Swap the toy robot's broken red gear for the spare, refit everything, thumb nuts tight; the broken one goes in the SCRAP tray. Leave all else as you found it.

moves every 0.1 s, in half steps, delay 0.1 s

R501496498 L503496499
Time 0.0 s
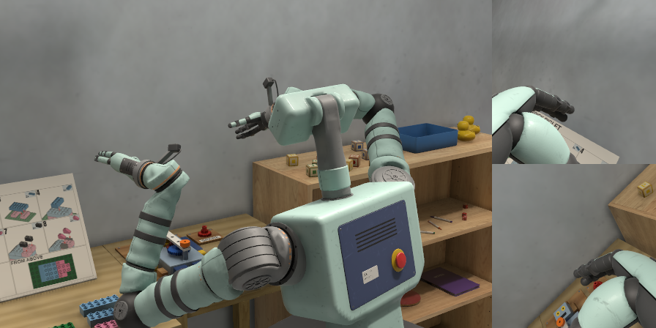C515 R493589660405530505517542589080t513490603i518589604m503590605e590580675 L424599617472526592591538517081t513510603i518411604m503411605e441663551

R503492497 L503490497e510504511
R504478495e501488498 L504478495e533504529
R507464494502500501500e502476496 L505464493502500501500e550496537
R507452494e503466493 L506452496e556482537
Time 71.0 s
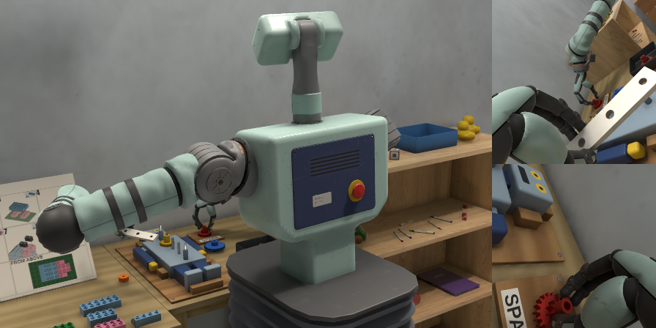C515 R466679717495600502409495540015t513526604i520552606m505554605e559621690 L421648630520591537456542421017t513475604i520446605m506446605e414606526

Rt500504500i500494500m500496500
Rt500504500i500494500m500496500
Rt500502500i499493499m500496500
Ri499497499m500499500
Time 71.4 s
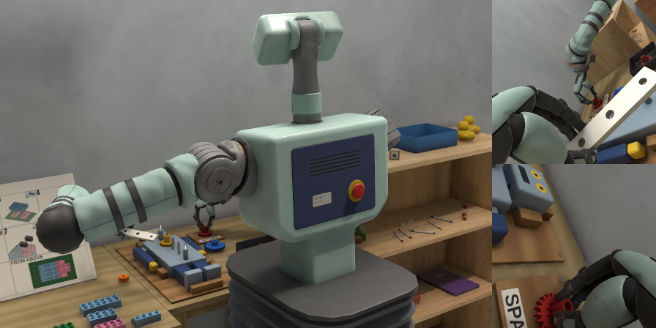C515 R466679716495600502409495541009t513527605i521547606m505550605e559621690 L421648630520591537456542421017t513475604i520446605m506446605e414606526

Rt501508498i498496498m500498499
Rt502515495i498494497m500496497
Rt502518493i498491496m499494496
Rt502516494
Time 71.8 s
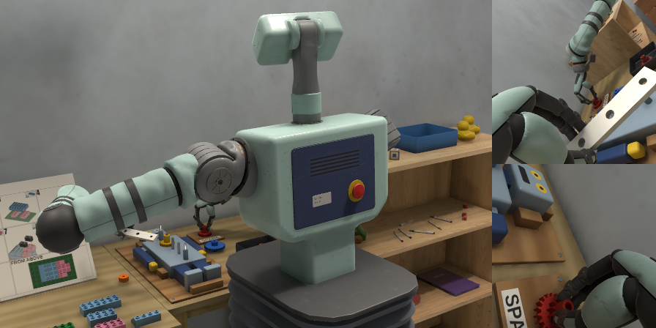C515 R466679716495600502409495541006t512530604i520547606m505550604e559621690 L421648630520591537456542421017t513475604i520446605m506446605e414606526

R504496500i498490496m499493497
hold
hold
R504482500
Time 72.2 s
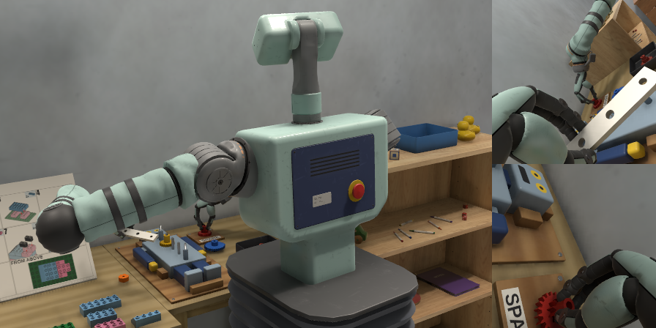C515 R466679716495600502409495541005t512530604i521547605m504549604e560621690 L421648630520591537456542421017t513475604i520446605m506446605e414606526

R503462499
R502438496503500503500
R500424489505500509500
R494432463510498517500
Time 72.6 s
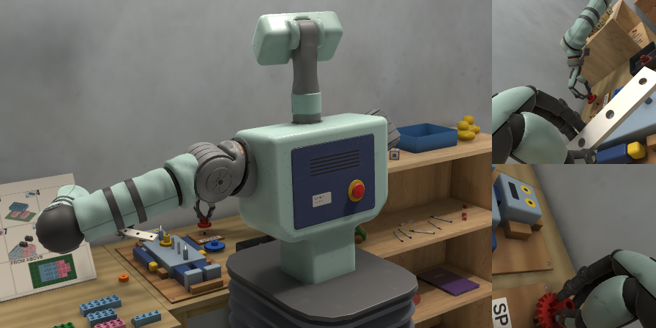C515 R465667716492600504409491541005t512530604i521547605m504549604e563617693 L421648630520591537456542421017t513475604i520446605m506446605e414606526

R486450437516496524500
R480466420519496528500
R476476409517496527500
R473478406510496517500e485540474
